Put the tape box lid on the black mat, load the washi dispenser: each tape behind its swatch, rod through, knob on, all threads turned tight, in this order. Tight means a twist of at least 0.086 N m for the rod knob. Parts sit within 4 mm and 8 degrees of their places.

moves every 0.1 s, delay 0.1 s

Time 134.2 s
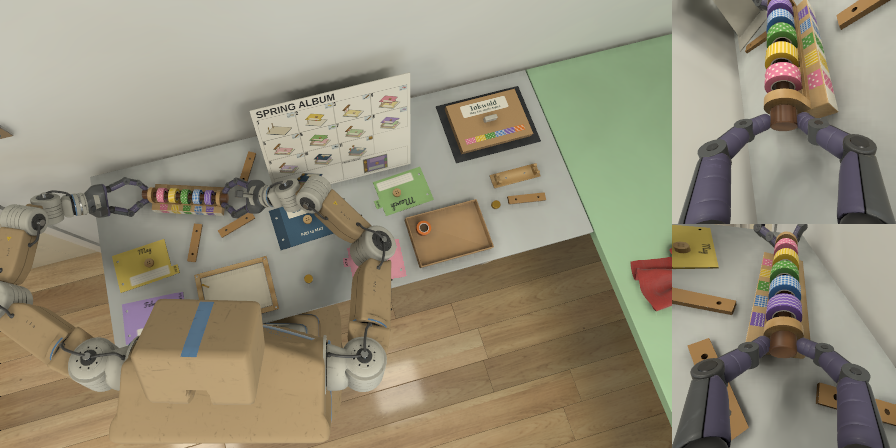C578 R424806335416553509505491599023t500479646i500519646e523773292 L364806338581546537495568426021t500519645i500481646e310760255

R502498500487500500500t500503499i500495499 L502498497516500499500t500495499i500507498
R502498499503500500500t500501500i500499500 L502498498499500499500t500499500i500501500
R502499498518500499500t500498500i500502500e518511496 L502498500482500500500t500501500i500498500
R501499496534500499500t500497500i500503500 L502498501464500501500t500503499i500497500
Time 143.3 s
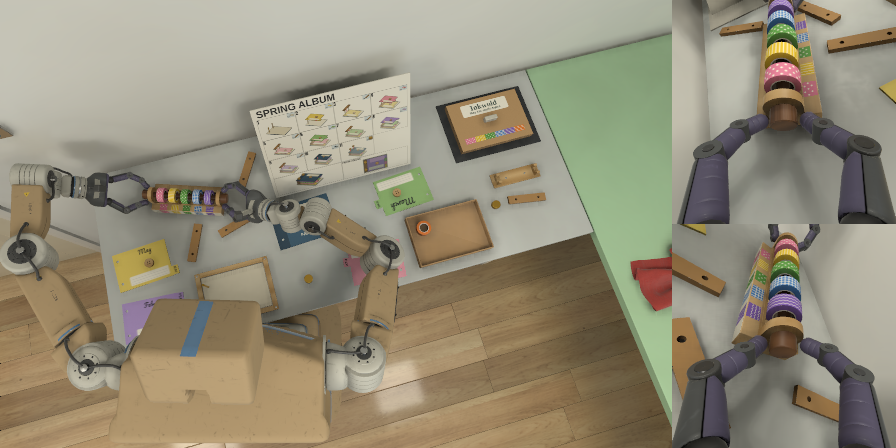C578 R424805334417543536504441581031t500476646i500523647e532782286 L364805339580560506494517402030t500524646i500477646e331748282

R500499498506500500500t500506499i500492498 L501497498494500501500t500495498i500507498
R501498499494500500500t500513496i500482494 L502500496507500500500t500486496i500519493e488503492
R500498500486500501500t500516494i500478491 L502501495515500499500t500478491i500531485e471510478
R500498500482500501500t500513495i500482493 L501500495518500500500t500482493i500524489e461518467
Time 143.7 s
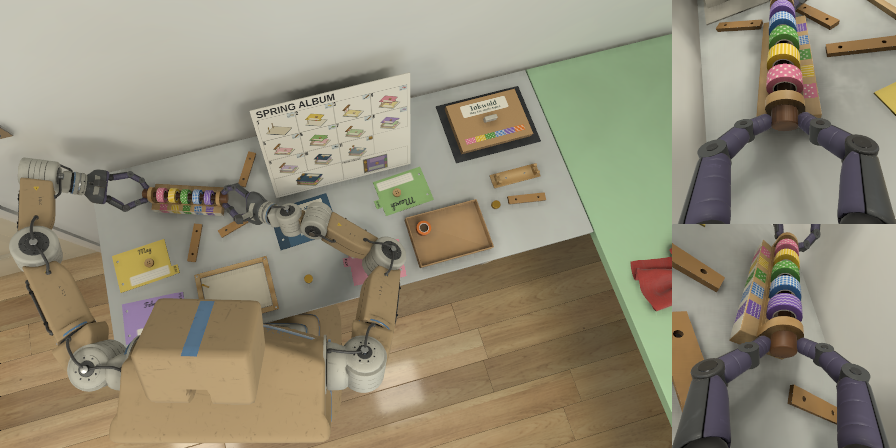C578 R424805334417542537504439579022t500480646i500519646e533783285 L365805339580560505494516401022t500520645i500482645e335746285

R501498500481500500500t500512496i500483494 L501499495519500500500t500486495i500520492e460522461
R502498501481500500500t500511497i500484495 L501498497520500500500t500488496i500518493e468521462
R501498501481500501500t500510497i500486495 L501499497521500499500t500489496i500517493
R501499501474500501500t500509497i500487496 L501501497529500498500i500517494
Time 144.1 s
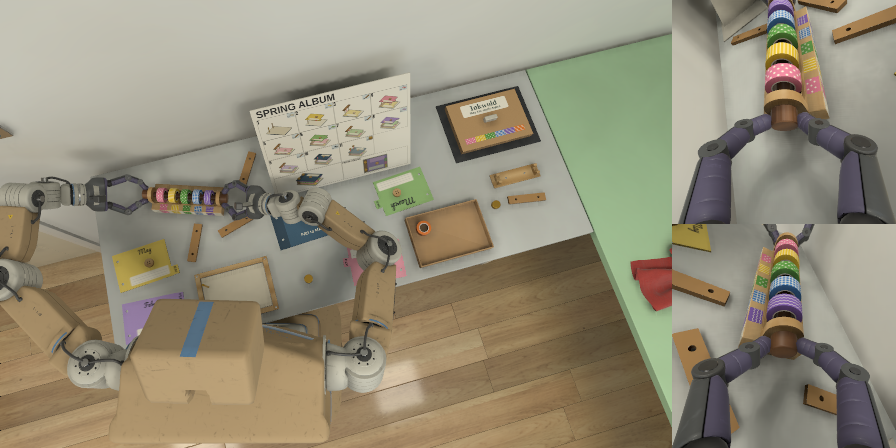C578 R424805335416549524505464593022t500480646i500519646e530779289 L364805338580556521494543410021t500520645i500482645e319754269

R501500502463500501500t500507498i500489497 L501502496540500498500t500489496i500516494
R501499502463500500500t500506498i500491497 L500500495539500498500i500515494
R501499500473500500500t500505499i500493498 L500500496528499498500t500490497i500514495
R501499499491500500500t500503499i500496499 L501499498511499499500t500495499i500507498
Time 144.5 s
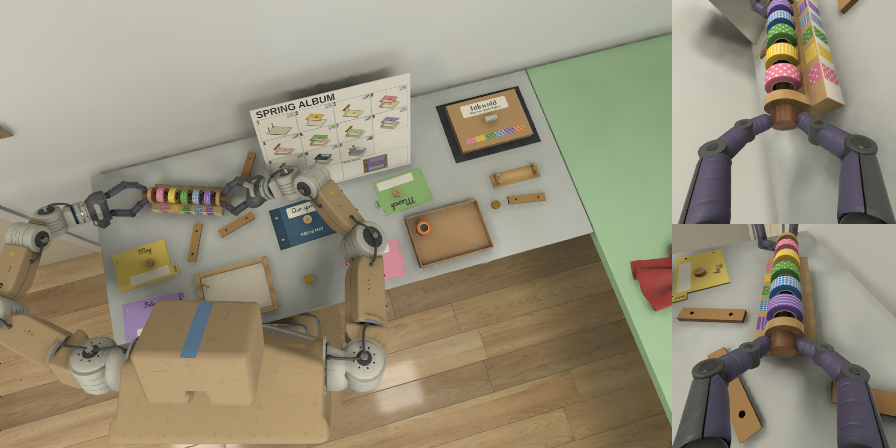C578 R424805335415553498505512599023t500480646i500519646e519770293 L364806338581536545496582442022t500520645i500482645e309763250

R501499498506500500500t500500499i500499500 L501498499496500499500t500500499i500499500
R501500497522500499500t500498500i500502500 L502498501478501500500t500502500i500498500
R501499496537500499500t500496500i500504500e531524490 L502498502461500501500t500502500i500497500
R501498496537500499500e528521489 L503496501460500501500
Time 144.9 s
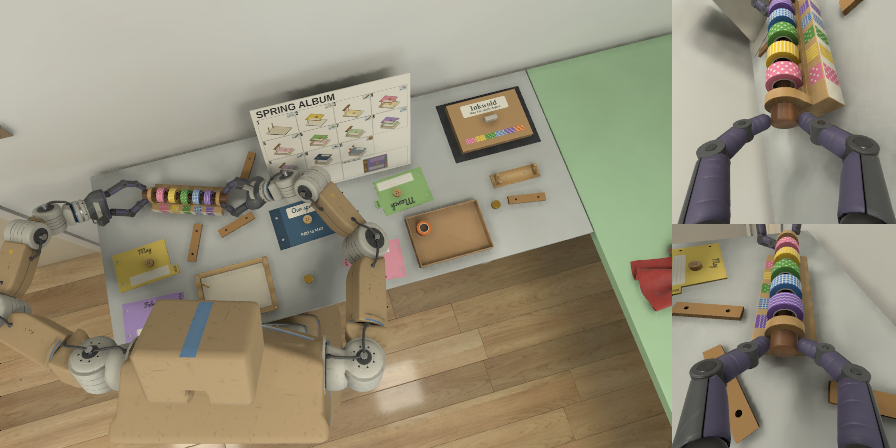C578 R424806335416553508505494600026t500478646i500521646e521772292 L364806339581544539496571430026t500522645i500480646e309763251

R501498496528500500500e518516491 L503495499470501501500t500501500
R501498497521500500500t500499500 L503497499477501501500
R501499497518500500500t500499500i500501500 L504498499479501501500i500499500
R501499497518500500500 L504497500479500501500i500499500e543473545
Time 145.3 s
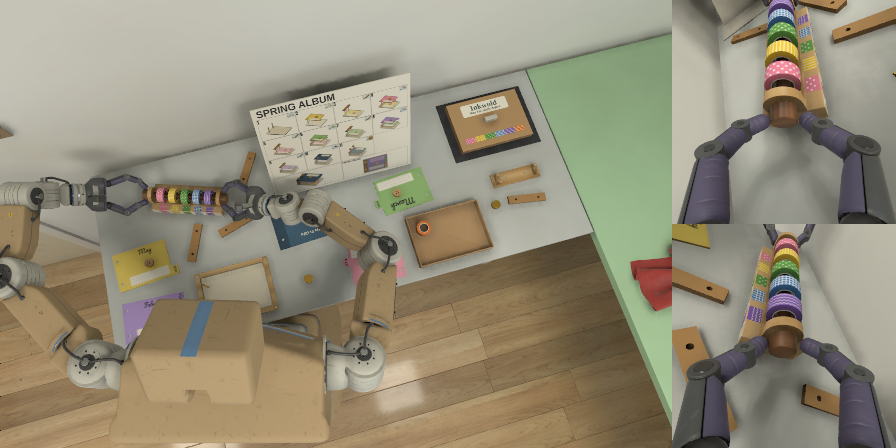C578 R424805335417548529505454589032t500476646i500524646e530779288 L364806338580557516494534406029t500523645i500478646e320755271

R501499498518500500500t500502500i500497500 L503495502481500502500t500499500i500502500e542476537
R501499498516500500500t500511497i500485495 L501495501484500502500t500491497i500514496e536487528
R500500498509500500500t500502500i500497500 L501496499491500501500t500498501i500502501e523498515
R500499499497500500500t500511497i500484495 L501498497503500500500t500494499i500508498e498502499
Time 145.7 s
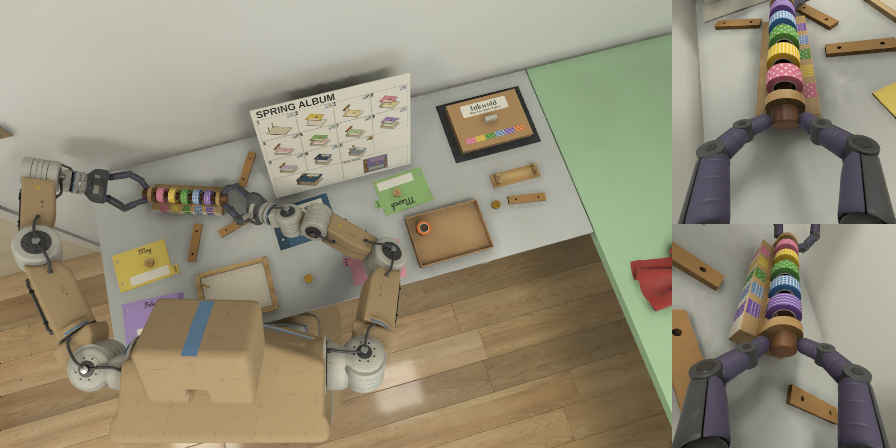C578 R424805334417540539504434575023t500479645i500519645e533784285 L364805339579561501494509401023t500521645i500481645e336745285

R501498500488500501500t500516494i500478491 L502500496513500500500t500486495i500519492e476507483
R501497500483500501500 L502500495517500499500t500482492i500526488e463515470
R501498500481500500500t500515495i500480492 L501499495519500500500t500486494i500521491e460521461
R501498500481500500500t500513496i500482494 L501498496521500500500t500486495i500521492e465523461
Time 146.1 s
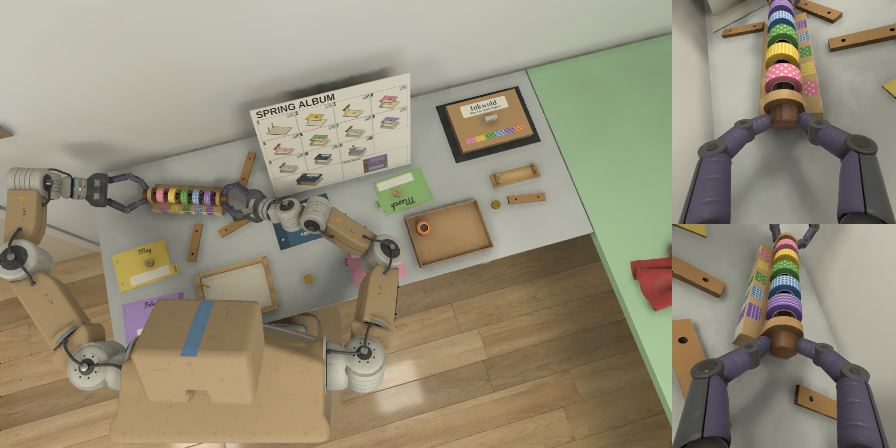C578 R424805334417546531505449586022t500480645i500518645e532782287 L364806339580559512494527404021t500520645i500482645e327749279

R501498500481500501500t500511496i500484494 L501498497521500499500t500487496i500520493e474520464
R501498501476500501500t500510497i500485495 L501500497526500499500i500519493
R501499502464500501500t500508497i500487496 L501501496538500498500i500518493
R501499502462500501500t500507498i500489497 L501500495541500498500t500489496i500516494
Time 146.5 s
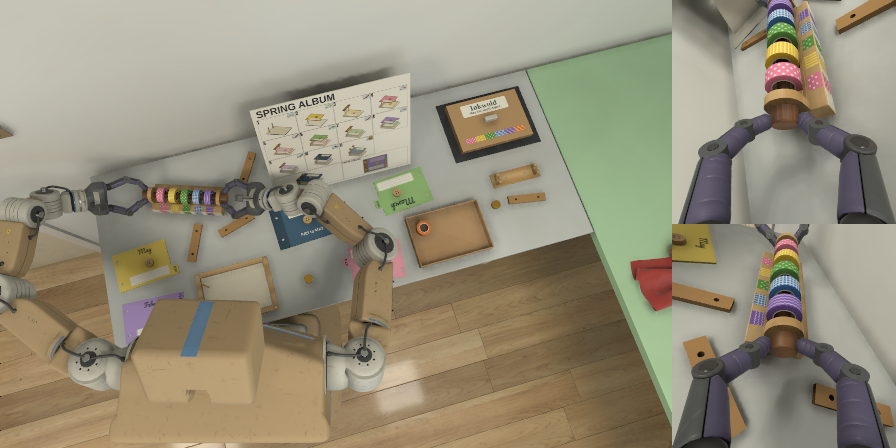C578 R424805335416552514505482598022t500480646i500519646e527776290 L364806339581550532494561421021t500520645i500482645e313757261

R501499501472500500500t500506498i500490497 L501500496531500498500t500490497i500514495
R501499500487500500500t500503499i500494498 L502499497515500498500t500494498i500508497
R501499498502500500500t500501500i500499500 L502498498499500499500t500499500i500501500
R501499497518500499500t500498500i500502500 L502498500482500500500t500502500i500498500
